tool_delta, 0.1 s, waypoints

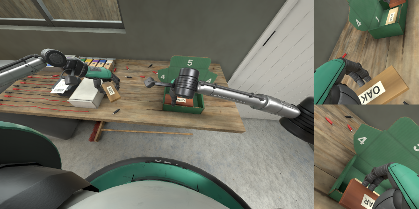R 73 386 298, 0 100 0, 14 0 99, 44, tips 14 15 124, 24 75 125, 6 74 125, -10 43 56, -22 41 51. L -231 382 351, -1 100 0, -84 0 -54, 44, tips 14 -16 124, 24 -75 125, 6 -75 125, -10 -42 56, -22 -42 51. Base. Head 8 53. Camera 528, -1 83 56, 100 1 0

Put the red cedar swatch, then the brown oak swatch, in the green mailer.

R501499500500500500486t501524495i499493499m500484495r500500500l501500501 L500501500500500500486t502476495i499510499m500513496r500501500l500500501 B505453500 E499500
